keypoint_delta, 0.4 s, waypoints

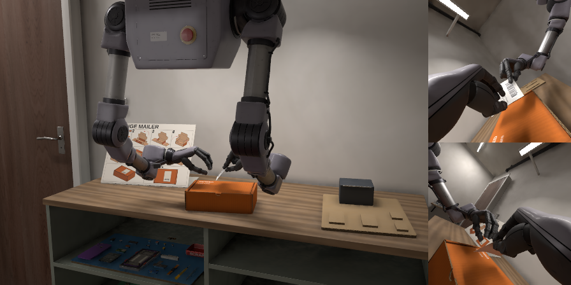R 43 337 1465, -58 61 54, -39 -79 48, 0, tips 15 40 124, 21 49 125, 5 44 65, -12 43 57, -28 39 52. L -32 355 1510, 75 64 -13, -64 76 11, 10, tips 15 -35 124, 22 -60 125, 5 -60 126, -12 -60 122, -31 -61 109. Base. Camera 498, 0 17 99, 100 1 0

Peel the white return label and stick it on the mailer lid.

R486531503502504498498497503t504508498i499494498m500500500r500500500l500500500 L515505509497504501503497500t500501500i500500500r500500500l500500500 B500500500
